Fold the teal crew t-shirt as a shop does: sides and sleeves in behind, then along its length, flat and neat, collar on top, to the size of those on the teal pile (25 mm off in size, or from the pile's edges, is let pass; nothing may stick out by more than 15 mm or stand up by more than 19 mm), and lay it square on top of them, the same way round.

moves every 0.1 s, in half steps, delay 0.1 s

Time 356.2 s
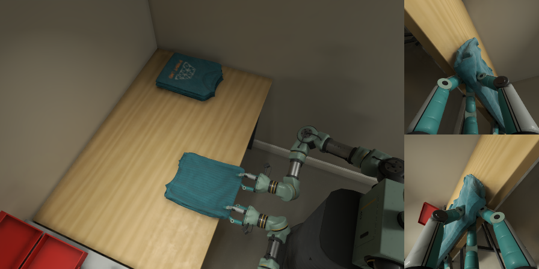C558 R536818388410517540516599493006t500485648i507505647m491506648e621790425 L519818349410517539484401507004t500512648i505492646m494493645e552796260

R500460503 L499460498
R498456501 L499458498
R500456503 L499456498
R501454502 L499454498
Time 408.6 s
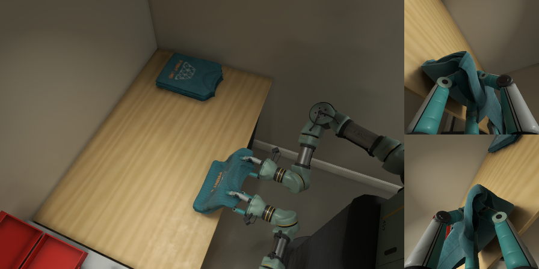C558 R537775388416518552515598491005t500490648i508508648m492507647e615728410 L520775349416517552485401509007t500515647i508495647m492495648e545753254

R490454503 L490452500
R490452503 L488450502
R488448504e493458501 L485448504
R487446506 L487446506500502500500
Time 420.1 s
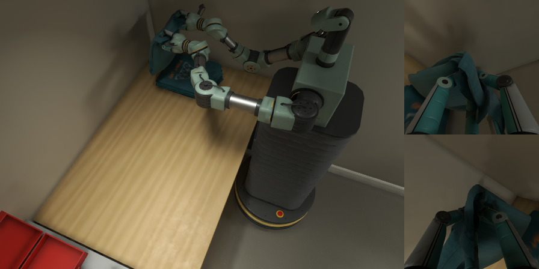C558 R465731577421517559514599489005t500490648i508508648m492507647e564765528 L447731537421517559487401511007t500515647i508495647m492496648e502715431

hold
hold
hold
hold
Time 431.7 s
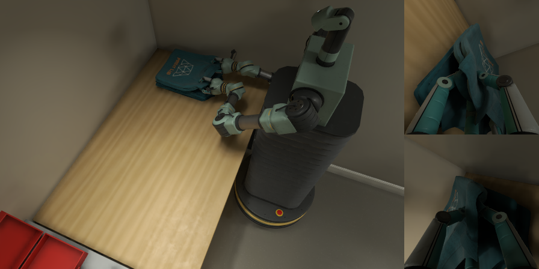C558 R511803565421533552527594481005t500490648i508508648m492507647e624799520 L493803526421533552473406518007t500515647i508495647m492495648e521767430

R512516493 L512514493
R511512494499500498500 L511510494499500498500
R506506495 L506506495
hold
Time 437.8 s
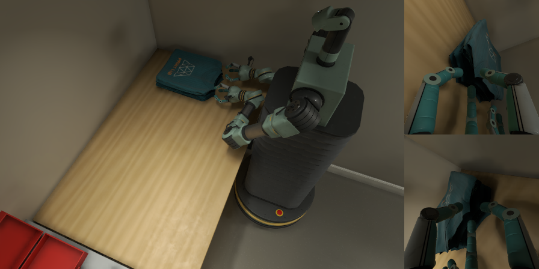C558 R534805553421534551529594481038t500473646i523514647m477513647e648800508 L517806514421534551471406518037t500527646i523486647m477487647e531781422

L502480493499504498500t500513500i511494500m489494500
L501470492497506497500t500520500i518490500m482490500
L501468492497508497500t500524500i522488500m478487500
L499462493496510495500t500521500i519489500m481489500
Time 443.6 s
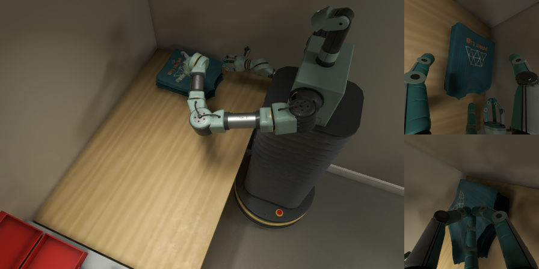C558 R527789556424534555528594480003t500490646i508504646m492504646e633801511 L476761514473572564473431567142t500582647i571459646m429459646e496730407

R460460520500504500500 L476500480511498504500
R456462522500504500500 L478500482509498505500
R453462525500504500500e423490513 L478502482509498505500
R449462526500504500500e420486513 L479500484509498505500
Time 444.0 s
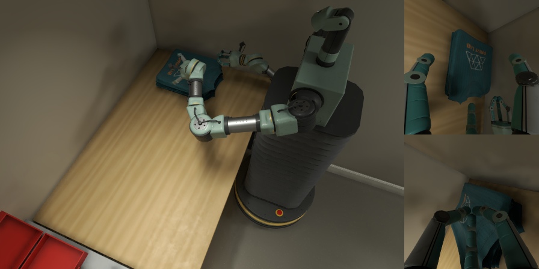C558 R520782560425535557527594479004t500490647i509505646m491505647e622801513 L472762511471567568474426562142t500582647i571459646m429459646e497733402

R445462527500504500500e419482514 L476500483511498504500
R443462528500506500500e416478517 L476500483511498504500
R440462531499508498500e415474515 L475502485512498506500
R438462532499508498500e412470515 L476502486512498506500
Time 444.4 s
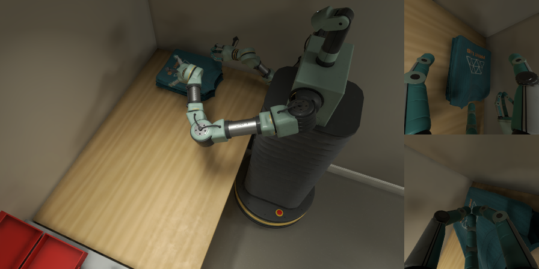C558 R511776565427535559527594478004t500490647i509505646m491505647e608798515 L467762508468563571475422558142t500582647i571459646m429459646e498736398

R437462533497508497500 L476502486509498505500
R437466536497508497500 L477500488509498505500
R435466537496508498500 L478500489509498505500
R435468537497508500500 L478502489511498504500
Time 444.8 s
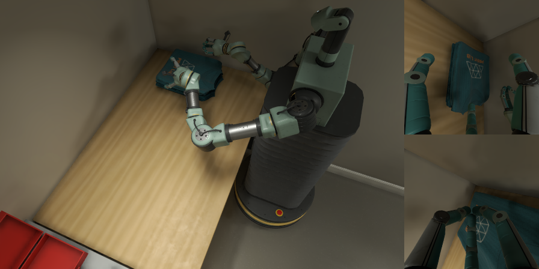C558 R499771571431537562527593476004t500490647i509505646m491505647e594793518 L463763506466557575477418552142t500582647i571459646m429459646e498739394

R435468537499510498500 L477502490511498504500
R435470537499510498500 L478502492511498504500
R435470537499508498500e427444518 L479502494509500505500
R435472537499508498500 L481500492509500505500
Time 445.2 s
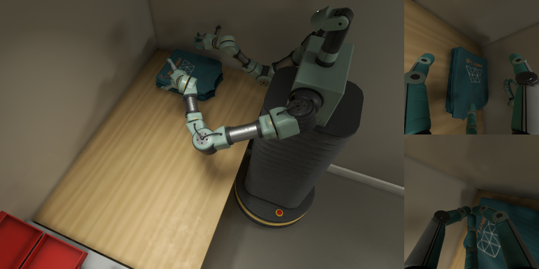C558 R488766577434538565527592473004t500490647i509505646m491505647e581785522 L458763505464552578479414547142t500582647i571459646m429459646e500741392

R437474536499506498500 L482500494509498505500
R439476536499506498500 L482502494508498504500
R442476537499506498500 L483502495508498504500
R445478537497506500500 L483500495508498504500
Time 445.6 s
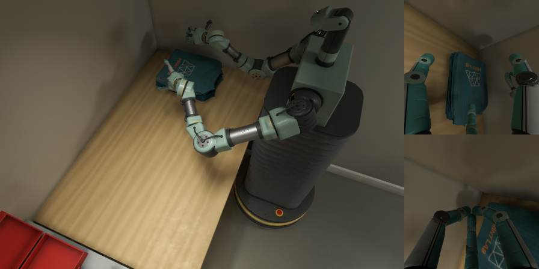C558 R476762584438540567527592471004t500490647i509505646m491505647e571775525 L454764504462546580481411542142t500582647i571459646m429459646e501744390

R447478536497506500500 L485500497508498504500
R450480533499506498500 L485502497507498502500
R453482531499506498500 L487500497507500502500
R457484527499506498500 L490500498507500502500
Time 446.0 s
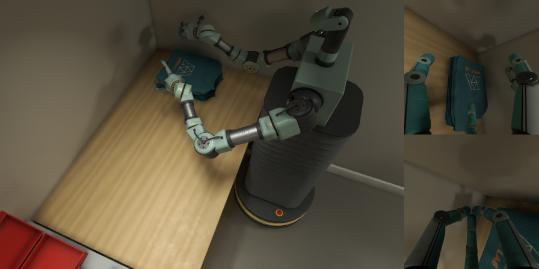C558 R466759590441541569526591469004t500490647i509505646m491505647e562765529 L451764503460542582482409538142t500582647i571459646m429459646e501745390

R462486526 L490500498505500503500
R466486522499504498500 L492500499505498503500
R472488520 L494498499
R484490513 L497498500
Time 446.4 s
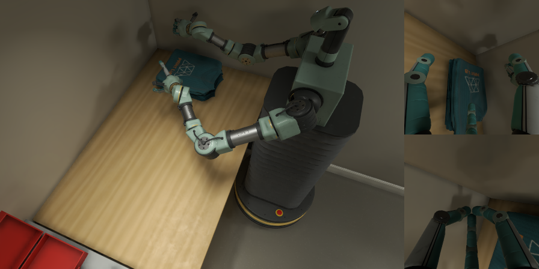C558 R459757595443542571526591467004t500490647i509505646m491505647e556754531 L448765503460539583483408535142t500582647i571459646m429459646e502746390

R494494505
hold
hold
hold
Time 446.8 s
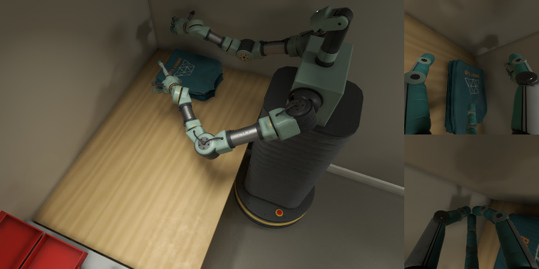C558 R456756597444542571527591467004t500490647i509505646m491505647e554750532 L448765503459538583483407534142t500582647i571459646m429459646e502746390

hold
hold
R506498501 L507498502
hold
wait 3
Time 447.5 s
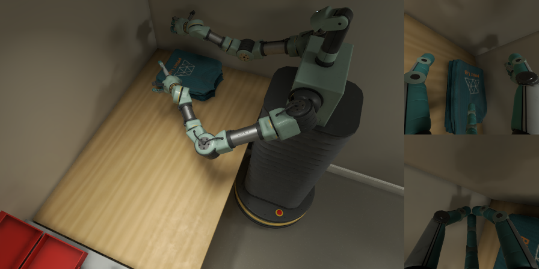C558 R456756597444542571527591467004t500490647i509505646m491505647e554750532 L448765503459538583483407534142t500582647i571459646m429459646e502747390

R504500499 L506500501
R504508499e493502498 L504508499e501514507
R504522499e493516498 L503522500e501528507
R503538497e493534498 L503540500e501542507
R503554497e496544501 L503552500e498552507
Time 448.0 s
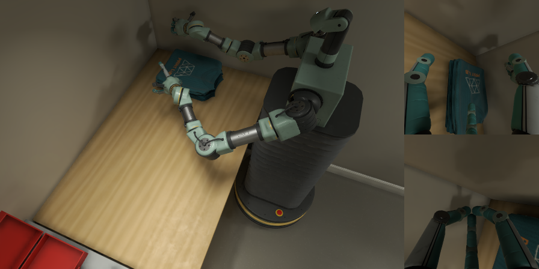C558 R456759597444542571527591467004t500490647i509505646m491505647e554751532 L448768503459538583483407534142t500582647i571459646m429459646e502749390

R504560499e497550503 L504560502e499556506
R504560499e497550503 L506560501e499558506
R506554501e497548503 L506556501e499556506
R504550499e496546501 L504550499e499554506
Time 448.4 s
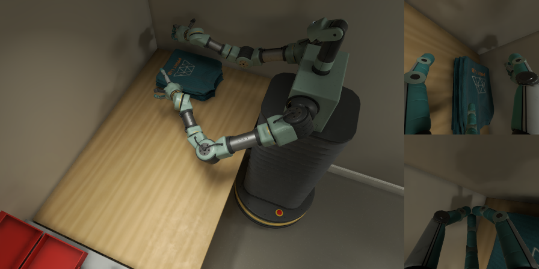C558 R456770597444542571527591467004t500490647i509505646m491505647e555761532 L448779503459538583483407534142t500582647i571459646m429459646e502758390

R504550499e496544501 L503548500e499552506
R503550497e496542501 L503548500e499550506
R504550499e496542501 L503550500e499548506
R504544499e496540501 L504546499e498546504
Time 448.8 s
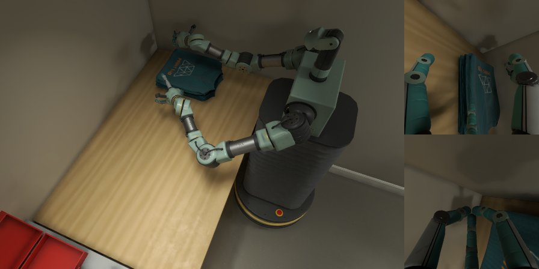C558 R456779597444542571527591467004t500490647i509505646m491505647e555770532 L448788503459538583483407534142t500582647i571459646m429459646e502768390

R504544499e496540501 L504544499e498546504
R504544499e495540504 L504544499e498548504
R504544499e495540504 L503544500e497548505
R504546499e497542503 L503548500e498550507
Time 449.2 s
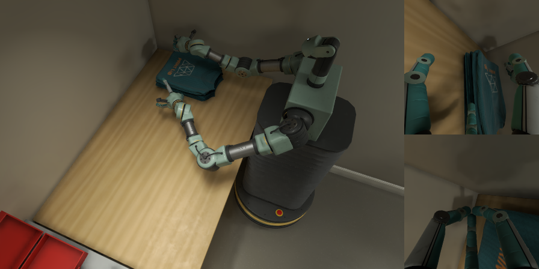C558 R456788597444542571527591467004t500490647i509505646m491505647e555779532 L448796503459538583483407534142t500582647i571459646m429459646e502776390

R504546499e496542501 L503546500e497548505
R504538499e494540502 L503538500e497546505
R504526499e494528502 L504526499e495534504
Le497518505
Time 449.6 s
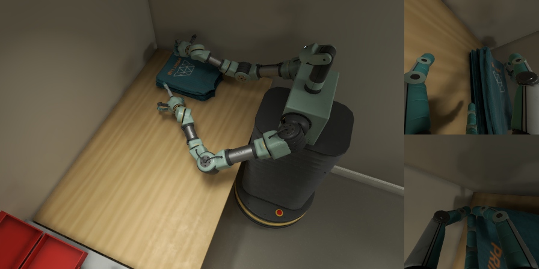C558 R456796597444542571527591467004t500490647i509505646m491505647e554787532 L448804503459538583483407534142t500582647i571459646m429459646e502785390

hold
hold
hold
L503500500
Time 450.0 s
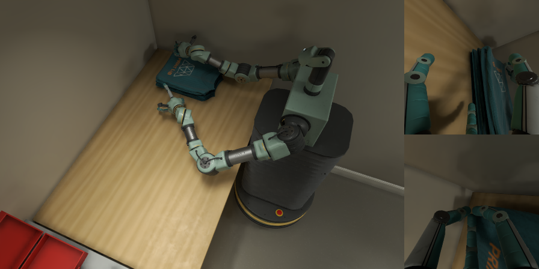C558 R457796597444542571527591467004t500490647i509505646m491505647e554790532 L448805503459538583483407534142t500582647i571459646m429459646e502787390

hold
R502500499
R500500500
R498500501
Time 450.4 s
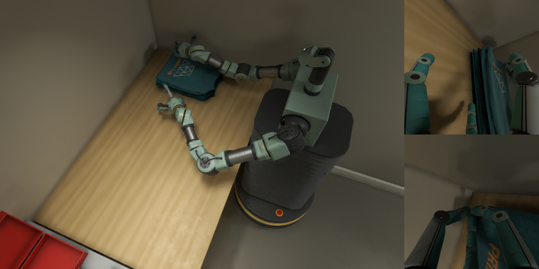C558 R456797597444542571527591467004t500490647i509505646m491505647e554790532 L448805503459538583483407534142t500582647i571459646m429459646e502787390

R498502501
R500502503
R500502503
R500502503
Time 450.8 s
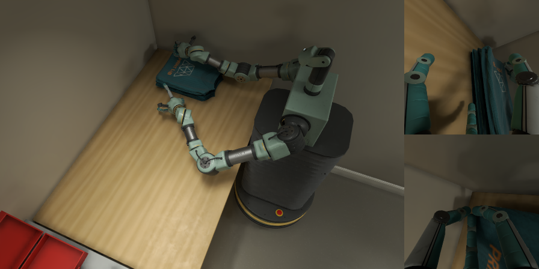C558 R455797597444542571527591467004t500490647i509505646m491505647e554789532 L448805503459538583483407534142t500582647i571459646m429459646e502787390

R500506500498502501500
R500506500
R500506500
R501506502500500500500
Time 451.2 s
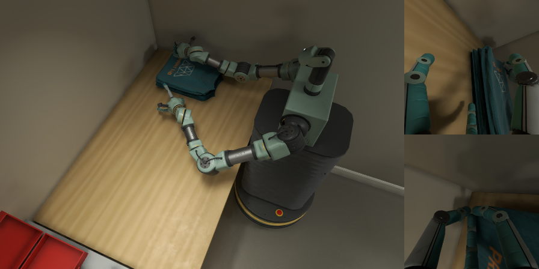C558 R455799598444543571526591466004t500490647i509505646m491505647e553788532 L448805503459538583483407534142t500582647i571459646m429459646e502787390

R503506500
R503508500
R503510500
R503510500
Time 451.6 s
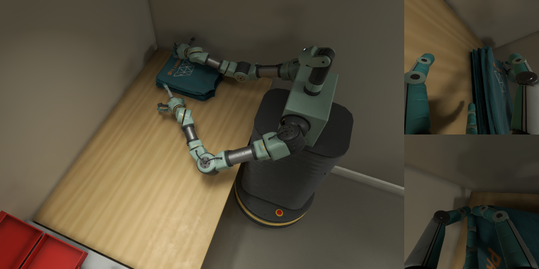C558 R454800598444543571526591466004t500490647i509505646m491505647e553787533 L448805503459538583483407534142t500582647i571459646m429459646e502787390

R503510500
R504510499
R504512499
R504512499
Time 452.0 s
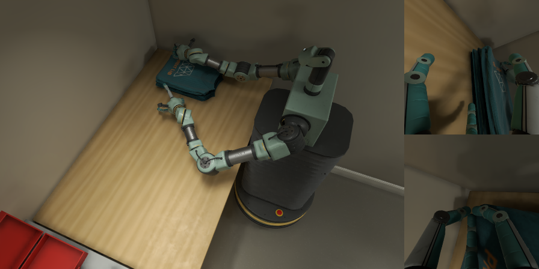C558 R454803598444542571526591466004t500490647i509505646m491505647e553788533 L448805503459538583483407534142t500582647i571459646m429459646e502787390

R504512499
R504512499
R504512499i500501501
R504514499
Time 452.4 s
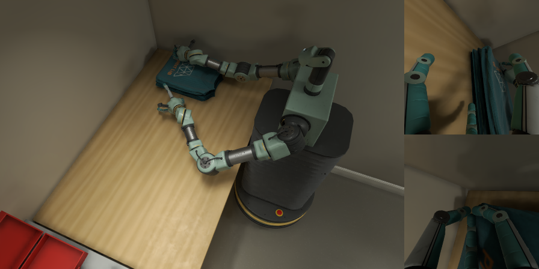C558 R454805598444542571526591467004t500490647i509504646m492504646e554788533 L448805503459538583483407534142t500582647i571459646m429459646e502787390

R504516499
R504520499
R504522499i499503501
R504496502i499505501m499505501
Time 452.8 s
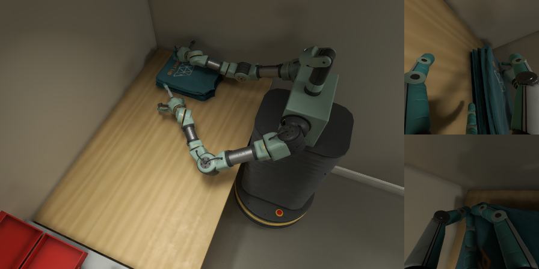C558 R454806598444542571526591467002t500489647i509502646m492501646e554788533 L448805503459538583483407534142t500582647i571459646m429459646e502787390

Ri499506501m498506502
Ri499507501m498507502
Rm499506502
Ri500505500m499506501
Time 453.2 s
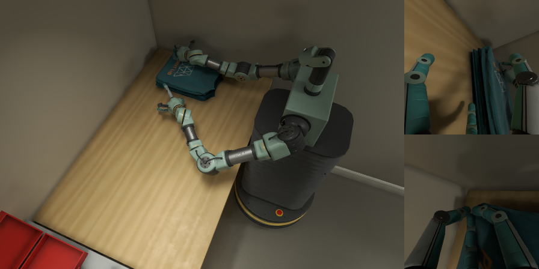C558 R454805598444542571526591467003t500489647i508505647m491504646e553788533 L448805503459538583483407534142t500582647i571459646m429459646e502787391

hold
R504504499
hold
hold
Ri500503501m498504502
hold
hold
Ri500502501
hold
Rm499503501
hold
hold
Ri500502500
hold
hold
Ri501502500
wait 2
R504496499
R504488499m498503501
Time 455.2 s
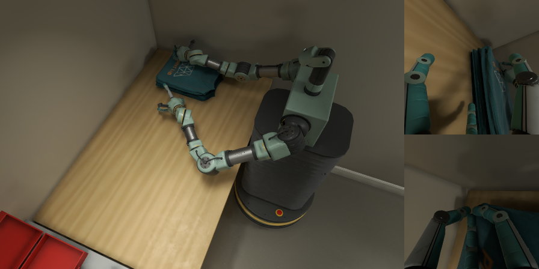C558 R454805598444542571526591467004t500490647i509505646m491505647e554788533 L448805503459538583483407534142t500582647i571459646m429459646e502787390

R506478498500498500500
R505470496m498502500
R505464493500496500500i500501501m499501500
R504460492500496500500i500499500m500499499
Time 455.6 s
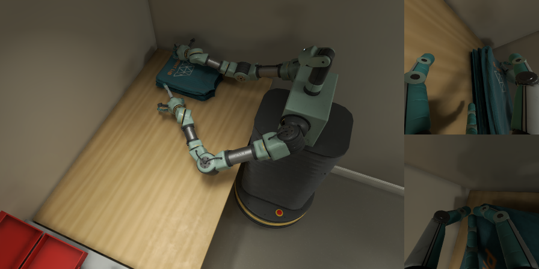C558 R454802598444543571527590467007t500490647i509507647m490507647e554788533 L448805503459538583483407534142t500582647i571459646m429459646e502787390

R504460489m501498500
R503464487500496500500
R503470485500496500500
R503472485500494500500
